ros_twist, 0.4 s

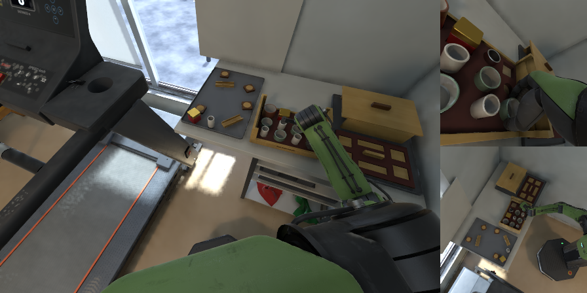R 422 -488 44, -25 -16 -95, 53 -85 0, 40, tips 14 18 125, 24 72 125, 6 73 126, -10 43 56. Base. Camera 117 -19 650, 52 -14 -84, -26 -97 0

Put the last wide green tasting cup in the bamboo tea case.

twist: {linear: {x: 0.000, y: 0.000, z: 0.000}, angular: {x: 0.00, y: 0.00, z: 0.00}}
gripper: {position: 0.040}
thumb: {thumb_x: -0.002, thumb_y: -0.041, thumb_z: 0.006}
index: {index_x: 0.003, index_y: 0.018, index_z: 0.003}
middle: {middle_x: 0.000, middle_y: 0.024, middle_z: 0.006}
ring: {ring_x: 0.000, ring_y: 0.000, ring_z: 0.000}
cmd_vel: {linear: {x: 0.000, y: 0.000}, angular: {z: 0.000}}
